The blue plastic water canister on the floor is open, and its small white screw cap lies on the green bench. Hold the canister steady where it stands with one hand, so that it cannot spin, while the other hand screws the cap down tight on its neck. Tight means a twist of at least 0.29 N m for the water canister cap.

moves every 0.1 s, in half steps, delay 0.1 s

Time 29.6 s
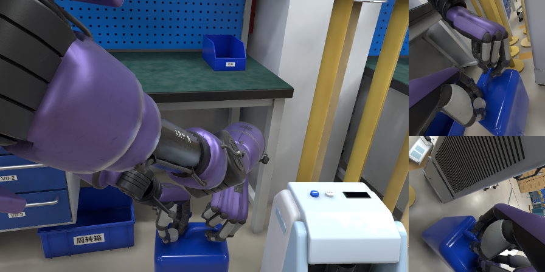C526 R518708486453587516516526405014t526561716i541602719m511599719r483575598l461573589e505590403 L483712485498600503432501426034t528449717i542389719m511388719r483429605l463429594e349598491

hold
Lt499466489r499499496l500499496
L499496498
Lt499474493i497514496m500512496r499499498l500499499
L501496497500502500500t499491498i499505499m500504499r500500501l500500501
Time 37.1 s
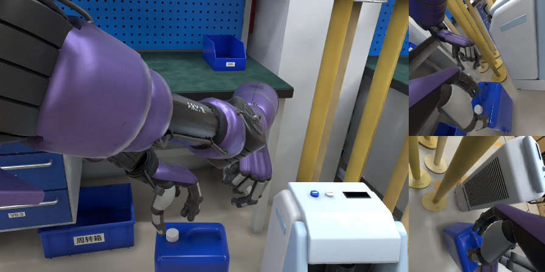C526 R535678505454587516544538418060t526539717i542625719m511625719r483571616l463568604e514575409 L486679462500600500430500428080t527471718i542365720m511365719r482430616l462432604e354591495

hold
hold
hold
hold
hold
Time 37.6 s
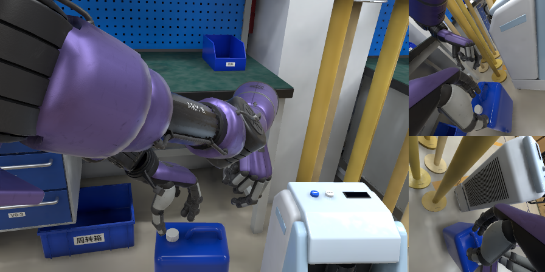C526 R535678505454587516544538418060t526539717i542625719m511625719r483571616l463568604e514575409 L486679462500600500430500428080t527471718i542365720m511365719r482430616l462432604e354591495

done
